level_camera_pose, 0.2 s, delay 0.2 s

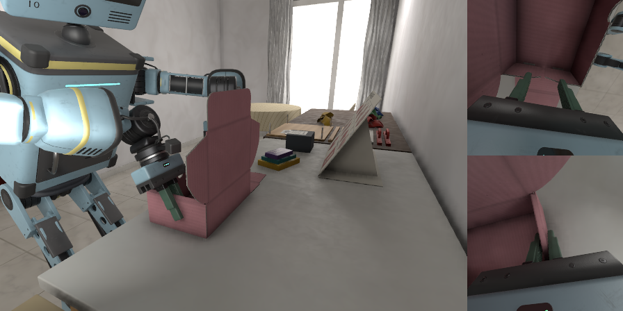R -117 287 510, 42 88 -22, -45 -1 -89, 12. L -28 246 726, 0 100 0, -88 0 48, 54. Base. Camera 331, 0 30 96, 100 0 0
R471572377542588478455499411012 L493561432500600500412500548054 B500500500

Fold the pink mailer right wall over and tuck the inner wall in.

R470579375538589474454493411007 L493564432499600501412499548055
